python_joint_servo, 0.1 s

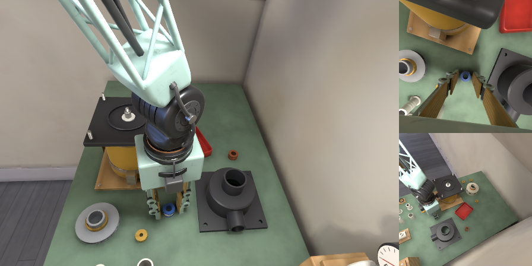R joints 49 52 104 0 24 -60, 534 -584 27, 0 0 -100, 19 -98 0, 46. Torso joints 166. Camera 250 -584 581, 70 -14 -70, -10 -99 9
arm.servo_j([0.859, 0.909, 1.816, 0.003, 0.415, -1.049])
arm.gripper.move(0.046)
torso.move(0.166)

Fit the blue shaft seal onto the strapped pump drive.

arm.gripper.move(0.006)
